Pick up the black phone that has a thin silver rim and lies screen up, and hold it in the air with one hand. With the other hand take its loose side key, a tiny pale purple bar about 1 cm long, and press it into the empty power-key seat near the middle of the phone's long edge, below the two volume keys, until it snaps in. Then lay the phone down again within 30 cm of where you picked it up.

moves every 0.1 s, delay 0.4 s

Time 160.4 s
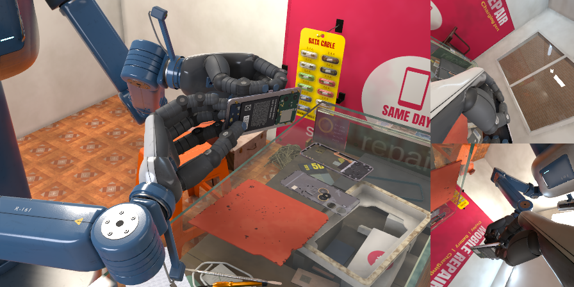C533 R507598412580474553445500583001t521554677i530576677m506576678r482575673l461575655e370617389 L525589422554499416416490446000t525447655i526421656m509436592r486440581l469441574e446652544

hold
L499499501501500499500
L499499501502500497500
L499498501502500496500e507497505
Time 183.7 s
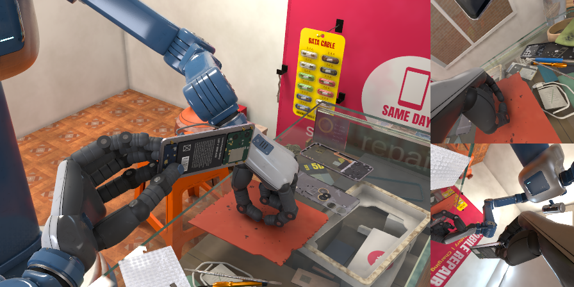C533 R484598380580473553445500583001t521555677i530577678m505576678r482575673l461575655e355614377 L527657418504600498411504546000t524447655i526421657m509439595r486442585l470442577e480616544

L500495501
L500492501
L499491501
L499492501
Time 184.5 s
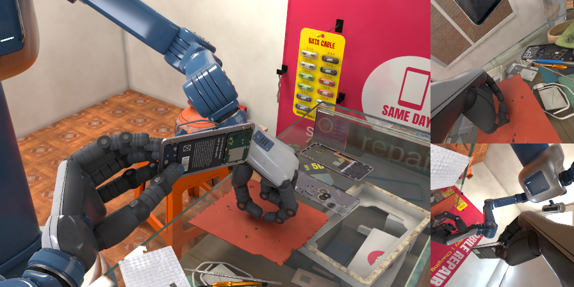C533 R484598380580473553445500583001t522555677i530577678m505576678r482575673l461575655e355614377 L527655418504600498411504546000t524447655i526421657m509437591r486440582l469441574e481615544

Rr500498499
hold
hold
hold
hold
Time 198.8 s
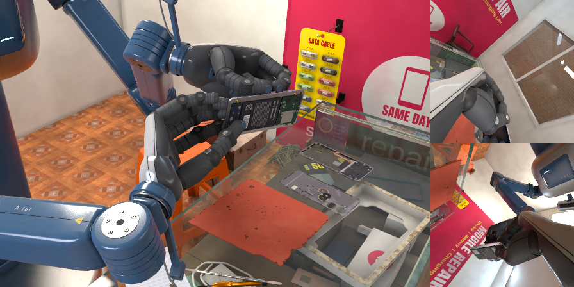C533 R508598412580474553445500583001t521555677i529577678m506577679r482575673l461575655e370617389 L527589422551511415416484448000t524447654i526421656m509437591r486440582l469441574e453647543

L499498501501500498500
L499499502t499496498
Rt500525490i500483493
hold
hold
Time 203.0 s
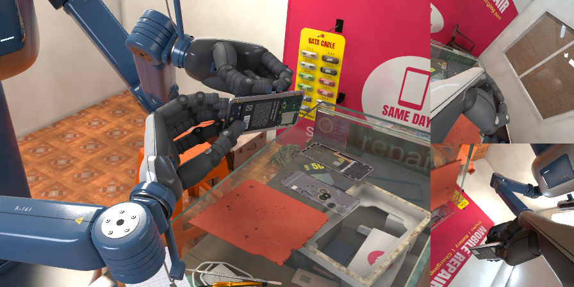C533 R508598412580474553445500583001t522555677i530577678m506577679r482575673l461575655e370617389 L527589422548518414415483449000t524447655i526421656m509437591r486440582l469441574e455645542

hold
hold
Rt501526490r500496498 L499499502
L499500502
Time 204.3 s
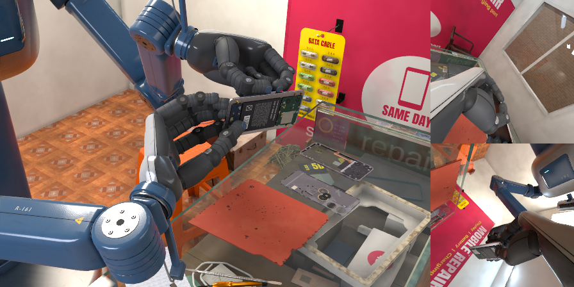C533 R508598412580474553445500583001t522555677i530577678m506576678r482575673l461575655e370617389 L527589422543526414414484452000t525447655i526421656m509437591r486440582l469441574e458643543

hold
hold
hold
hold
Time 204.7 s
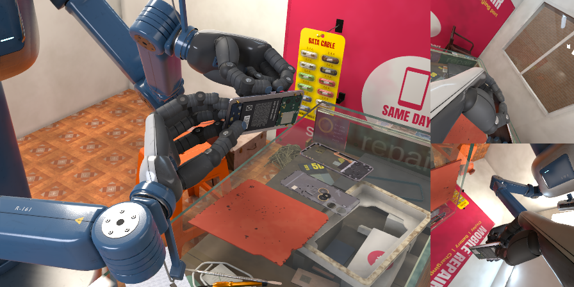C533 R508598412580474553445500583001t522555677i530577678m506576678r482575673l461575655e370617389 L527589422543526414414484452000t524447655i527421657m509436591r486440582l469441574e458643543

L499499501
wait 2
L498499501501498500500
L498499500501496500500
L498499500501494500500
L498499499501494500500
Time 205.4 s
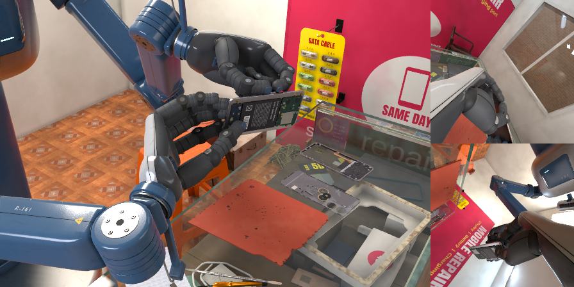C533 R508598412580474553445500583001t522555677i530577678m506576678r482575673l461575655e370617389 L527589422543526414414484452000t524447655i527421657m509436591r486440582l469441574e458643543

hold
hold
hold
hold
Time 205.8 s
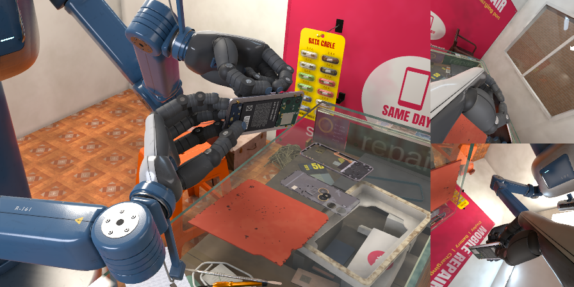C533 R508598412580474553445500583001t522555677i530577678m506576678r482575673l461575655e370617389 L527589422547527416416485448000t524447655i527421657m509436591r486440582l469441574e457642540

hold
L499499500
hold
Rt499525490
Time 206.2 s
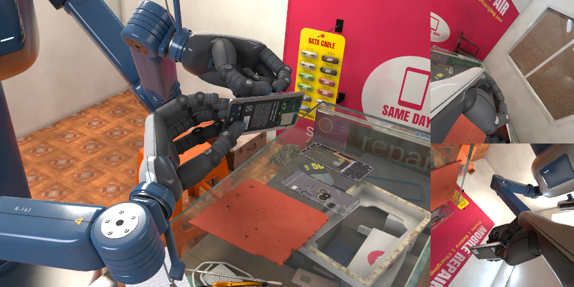C533 R507598412580474553445500583001t522555677i530577678m506576678r482575673l461575655e370617389 L527589422550528418418485445000t524447655i526421657m509436591r486440582l469441574e457642538

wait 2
L499499501500499500500
Le502497499
L498498501499498501500e506495500
Le508493500
L499499501499499502500e508493501
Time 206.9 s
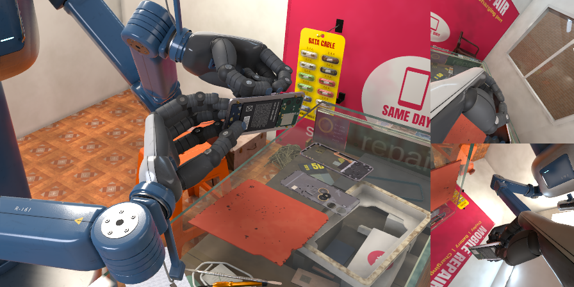C533 R507598412580474553445500583001t522555677i530577678m506576678r482575673l461575655e370617389 L527589422550528418418485445000t524447655i526421657m509436591r486440582l469441574e457642538

L499499502499499503500e507493500
Le505495499
hold
hold
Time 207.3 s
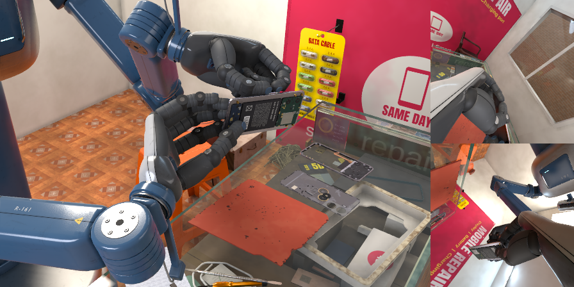C533 R507598412580474553445500583001t522555677i530577678m506576678r482575673l461575655e370617389 L527589422552528419420484443000t524447655i526421657m509436591r486440582l469441574e459641538

L499499501499500501500
L500499501499500502500
L500499501499500502500
L499499501499500502500
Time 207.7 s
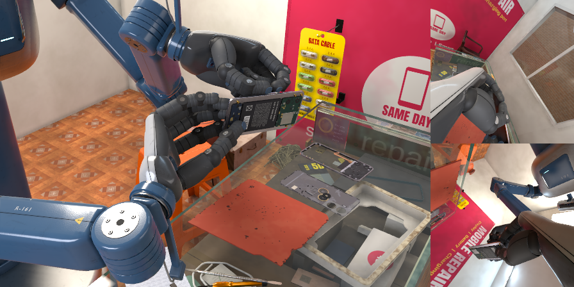C533 R508598412580474553445500583001t522555677i530577678m506576678r482575673l461575655e370617389 L527589422552528419421481442000t524447655i526421657m509436591r486440582l469441574e461639538

L499499501
hold
hold
hold
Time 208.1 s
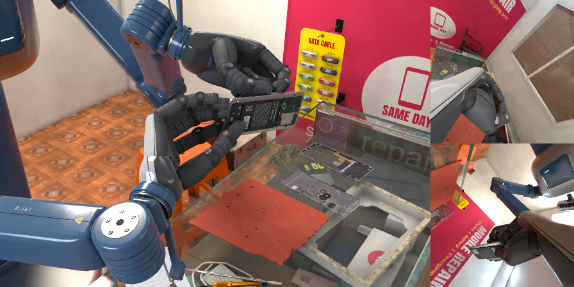C533 R508598412580474553445500583001t522555677i530577678m506576678r482575673l461575655e370617389 L527589422551528419421479442000t524447655i527421657m509436591r486440582l469441574e460639538

hold
L499499501500499499500
L498499501501498499500
L498498501501497498500
L498498501501497498500
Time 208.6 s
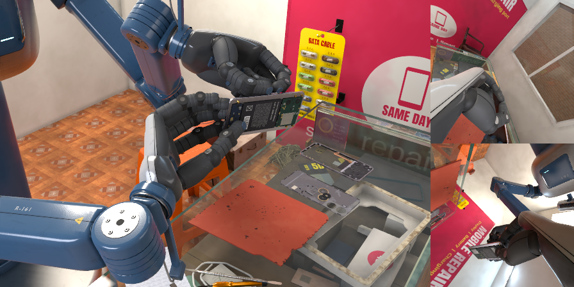C533 R508598412580474553445500583001t522555677i530577678m506576678r482575673l461575655e370617389 L527590422551529419421477443000t524447655i527421657m509436591r486440582l469441574e460639537

L499499501
hold
hold
hold
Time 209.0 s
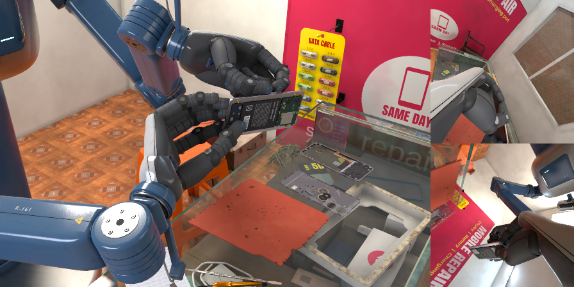C533 R508598412580474553445500583001t522555677i530577678m506576678r482575673l461575655e370617389 L527590422554529421422479440000t524447655i527421657m509436591r486440582l469441574e460639536

Lt500498499i500502499
Lt501500500i500501500
Lt500501500i500499500
hold
Lt500502500i500498500
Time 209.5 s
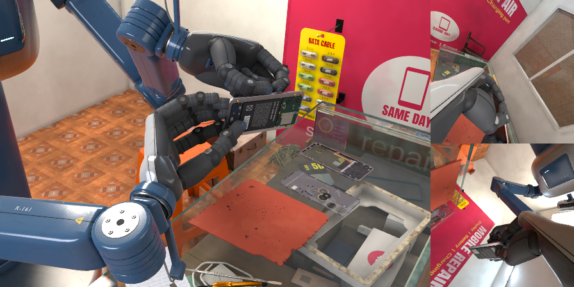C533 R508598412580474553445500583001t522555677i530577678m506576678r482575673l461575655e370617389 L527590422555529421423480439000t524447655i527421657m509436591r486440582l469441574e460639536

Li500498500
Lt500503500i500497500
hold
hold
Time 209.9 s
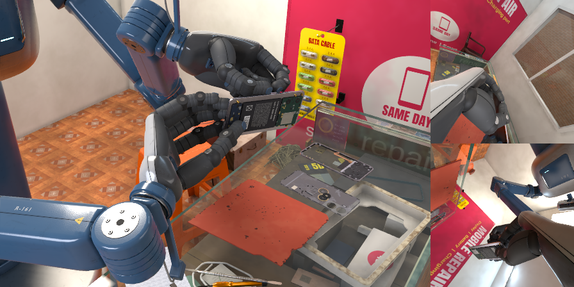C533 R508598412580474553445500583001t522555677i530577678m506576678r482575673l461575655e370617389 L527590422555529421423480439000t524448655i526420657m509436591r486440582l469441574e460639536

hold
hold
hold
hold
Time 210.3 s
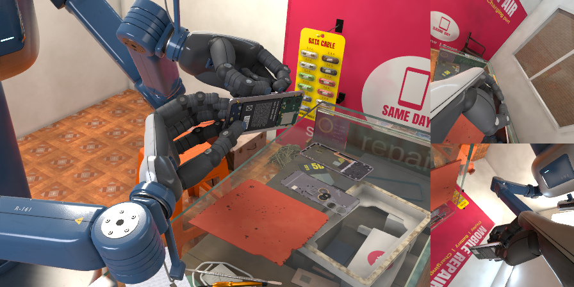C533 R508598412580474553445500583001t522555677i530577678m506576678r482575673l461575655e370617389 L527590422555529421423480439003t524450655i526417657m509436591r486440582l469441574e460639536

hold
L499498501
L499497501r501500500l499500500
Li500499500m500501503r501501502l500501502
Lt500499500i499499500m500501507r501503504l500501502
L499498501m499500509r500504505l502503505
Lm499500508r499501507l501501504
Li500501499m500500503r499500506
L499498501m500500503r499499505l500500502
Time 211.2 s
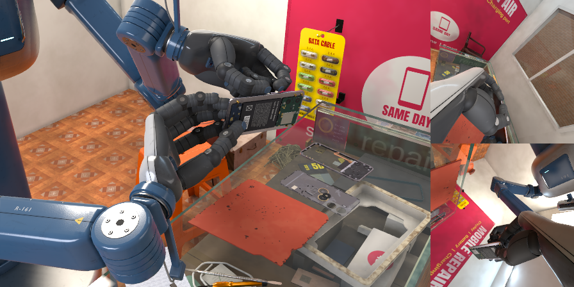C533 R508598412580474553445500583001t522555677i530577678m506576678r482575673l461575655e370617389 L527589422555529421423480439003t524451655i526417657m509437592r487441582l468442574e460639536

L500497501m500500503r500500503l500500502
L501496501t500497500i500504500m500500504r500500502l501501505
L501497502t500495500i500505500
L501498503i500505500m500500501
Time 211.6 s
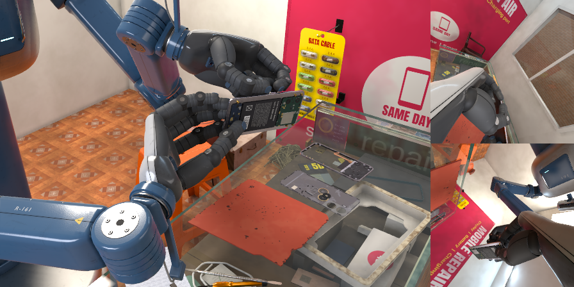C533 R508598412580474553445500583001t522555677i530577678m506576678r482575673l461575655e370617389 L527589422555529421423480439002t524450655i526416657m509438602r486443590l469443580e460639536

L502499503t500496500i501505500
Lt500497500i501505500
L500499502t500496500i501505500
Lt500500499i500501499
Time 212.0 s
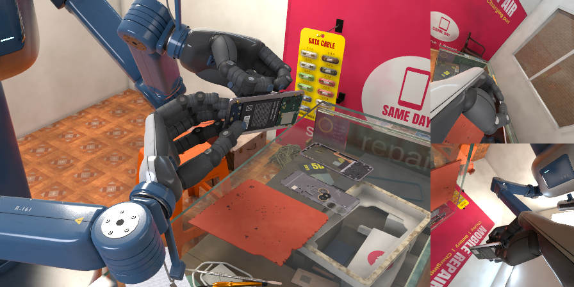C533 R508598412580474553445500583001t522555677i530577678m506576678r482575673l461575655e370617389 L528588422555529421423480439000t524447655i526419657m509438605r486443593l470444584e460638535

Rt498525490i498482492m500494497 L499499501t500497498i500504498m500500499r500499499l500500499
Li500503498m500500496r500499497l500500496
Lm500501495r500500496
Lm500500495r500500496l501499496
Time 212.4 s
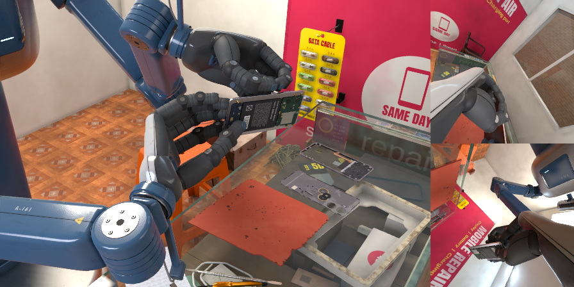C533 R508598412580474553445500583001t522555677i530577678m506576678r482575673l461575655e370617389 L528588423555529421423480439000t524443655i527424657m509438605r486443593l470444585e460638536

Lm500500496r500499496l501499497
Lm500499497l500499498
L499499501
L500500502t500498499l500500499
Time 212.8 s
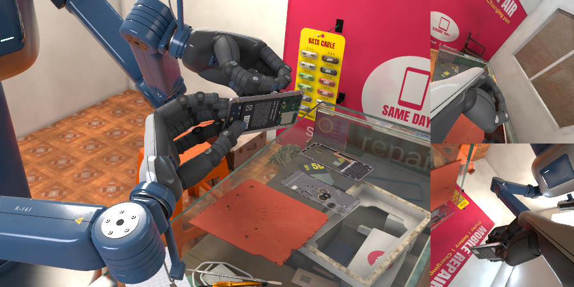C533 R508598412580474553445500583001t521554677i530576677m506576678r482575673l461575655e370617389 L528588423555529421423480439000t524443654i527425656m509438602r486443591l470444582e460638536

L500501502r499499499
L500502501e502499502
L499502501t500499499i500501499
L499501501
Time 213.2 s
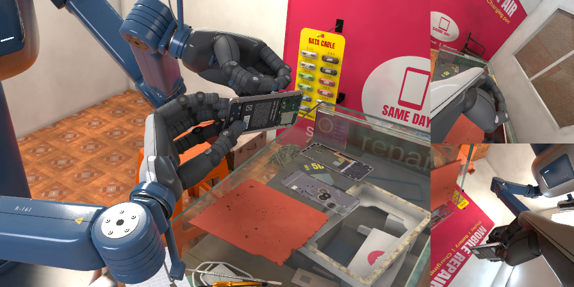C533 R508598412580474553445500583001t521554677i530576677m506576678r482575673l461575655e370617389 L528589423555529421423480439000t524443654i527425656m509438598r486442587l469443579e460638536

L498501501m500500499
L498501501t500499500
hold
hold
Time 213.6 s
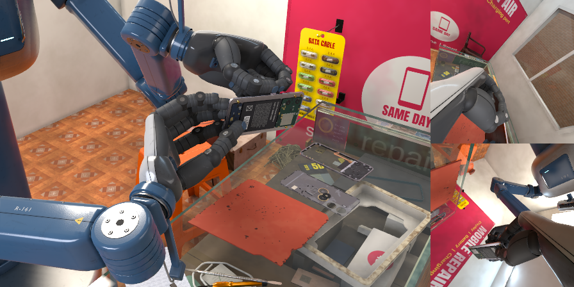C533 R508598412580474553445500583001t521554677i530576677m506576678r482575673l461575655e370617389 L529590423555529422423480439000t524443654i527425656m509437597r486441586l469443578e461638537

hold
hold
L499498500
L499497500
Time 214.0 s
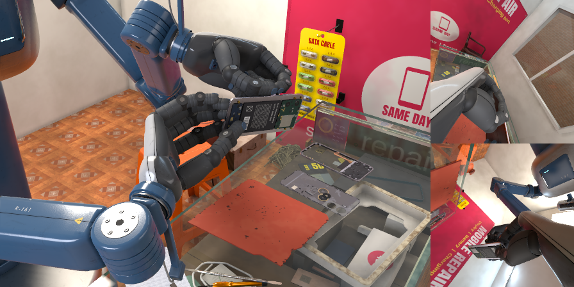C533 R507598412580474553445500583001t521554677i530576677m506576678r482575673l461575655e370617389 L529591423555529421423480439000t525443654i527425656m509437597r486441586l469443578e460639538

L500497501
L501497502
L502498502
hold
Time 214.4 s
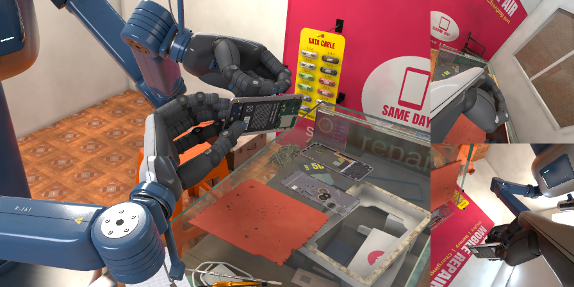C533 R507598412580474553445500583001t521554677i530576677m506576678r482575673l461575655e370617389 L529590423555529421423480439000t525443654i526425656m509437597r486441586l469443578e460639537

hold
hold
hold
L499500501
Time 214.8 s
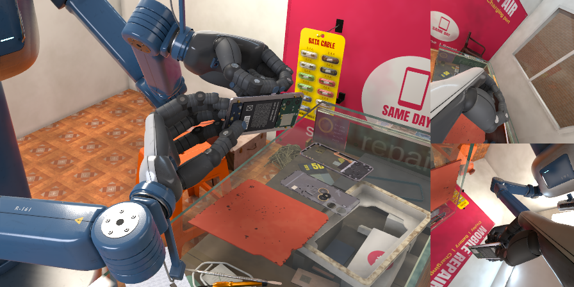C533 R508598412580474553445500583001t521554677i530576677m506576678r482575673l461575655e370617389 L529590423555529421423480439000t524443654i526425656m509437597r486441586l469443578e461639537

L499501501
L499502501
L498502501
L498501501
Rt499526490i499484493 L499501501
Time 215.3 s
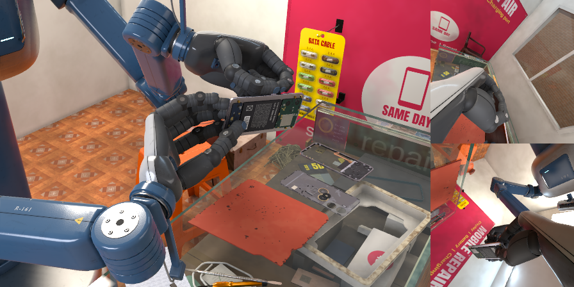C533 R508598412580474553445500583001t521554677i530576677m506576678r482575673l461575655e370617389 L530590423555529421423480439000t524443654i526425656m509437597r486441586l469443578e461639538

L499500501
hold
hold
L499498501498500503500
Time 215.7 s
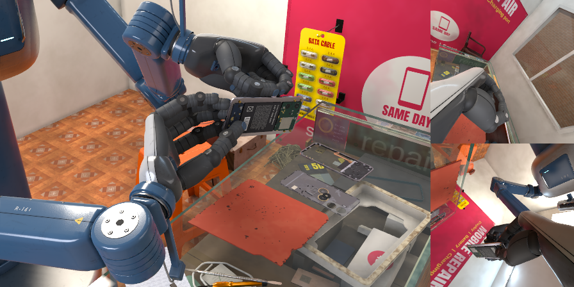C533 R507598412580474553445500583001t521554677i530576677m506576678r482575673l461575655e370617389 L529591424555529421423480439000t525443654i526425656m509437597r486441586l469443578e460639538

L499498501497500505500e499498494
L499498501496499506500e503495496
L499498501497499506500
L500495502498500504500e505494497
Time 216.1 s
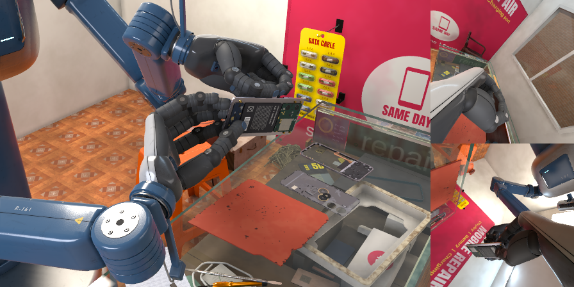C533 R508598412580474553445500583001t521554677i530576677m506576678r482575673l461575655e370617389 L529592424555529421423480439000t525443654i526425656m509437597r486441586l469443578e460640538

L500493502500500501500i500501500
L499494505502501497500t500507505i499494505m500501502r500501502l501500502
L495496508504502493500t498526517i496471518m499500503r500502504l501502504
L492496513506502489500t500543521i494455520m499498505r501503505l501502504
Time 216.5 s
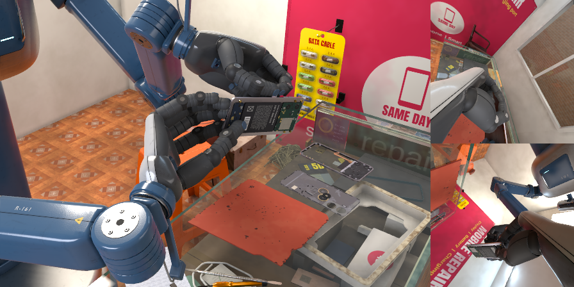C533 R508598412580474553445500583001t521554677i530576677m506576678r482575673l461575655e370617389 L529591423553529420426470440000t524443654i526425656m509437597r486441586l469443578e460639536

L490496516508502486500t500538515i497465512m499498505r500501504l501501504
L490497516508503484500t499522505i499480503m500501506r500500503e510500531
L491498514508503484500e510498532
L493502508508504484500t496504500r500499502l500500501e508498528
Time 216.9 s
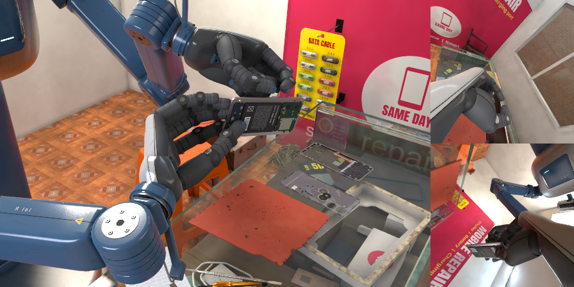C533 R508598412580474553445500583001t521554677i530576677m506576678r482575673l461575655e370617389 L528589426554529421423477440017t523460667i523405671m509438599r486443589l470445581e462638539

L494503503508504484500e507498525
L495505501508503485500t499500500i500501500e507497522
L496505500508503485500
L496505500508504484500
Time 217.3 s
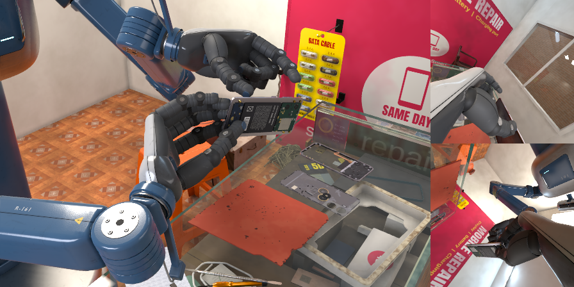C533 R508598412580474553445500583001t521554677i530576677m506576678r482575673l461575655e370617389 L525589432557527422419503442062t523490677i521376678m509438606r486443593l470445584e466638552

L496505501508504484500
L496504501508503484500e507493520
L496504501508503485500e508492518
L496504500508504485500e507492518
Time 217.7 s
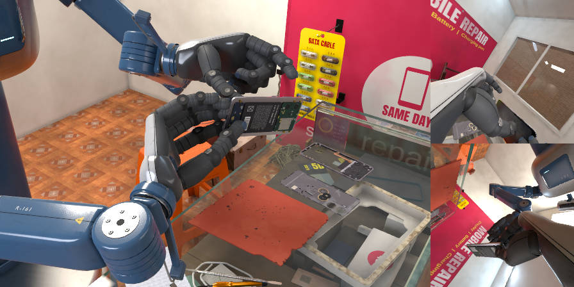C533 R508598412580474553445500583001t521554677i530576677m506576678r482575673l461575655e370617389 L524591432559525423420527447062t522491677i521377678m509438606r486443594l470445584e468636562

L496505500508504485500e506492517
L496504501508503484500e506492516
L496504501508503484500e506492515
L496504500508504485500e506491515
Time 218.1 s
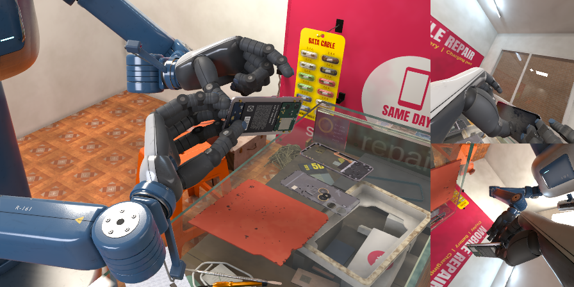C533 R508598413580474553445500583001t521554677i530576677m506576678r482575673l461575655e370617389 L522593432561521424428554457062t522491677i521377678m509438606r486443594l470445584e471634571

L496504500508504485500e506490514
L496504501508504485500e506490514
L496505501508504485500e506489513
L496504500508504484500e506489511
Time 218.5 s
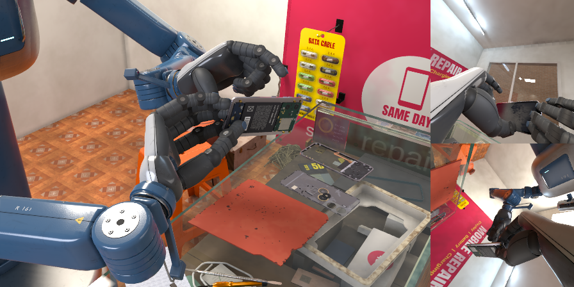C533 R508598413580474553445500583001t521554677i530576677m506576678r482575673l461575655e370617389 L521596432562517423442575469062t522491677i521377678m509438606r486443594l470445584e474630578

L497503500508504485500e506489510
L497504500507503488500
L497502500504502491500
L497500500502502496500
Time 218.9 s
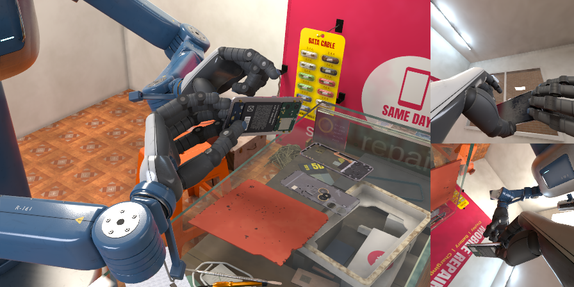C533 R508598413580474553445500583001t521554677i530576677m506576678r482575673l461575655e370617389 L520598432562514423457588481062t522491677i521377678m509438606r486443594l470445584e476626585

hold
hold
hold
hold
